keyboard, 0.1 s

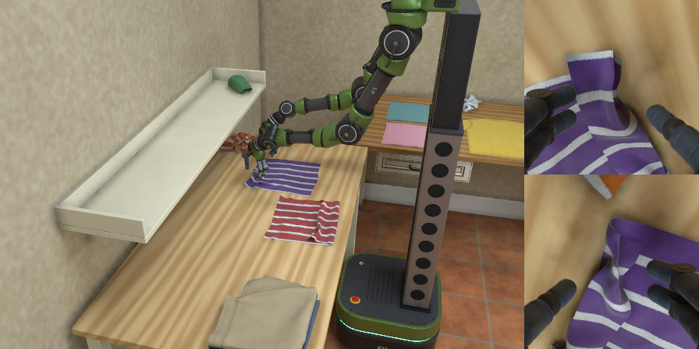R -17 1117 2085, -21 98 -2, 94 21 27, 59, tips 0 -39 145, 12 38 147, -12 38 147. L -66 1119 1912, -17 98 12, -65 -20 73, 59, tips 0 39 146, 12 -38 147, -12 -37 147. Base. Camera 1182, -1 51 86, 100 2 0

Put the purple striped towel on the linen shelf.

R> d5 r4 L> d5 r3 s2
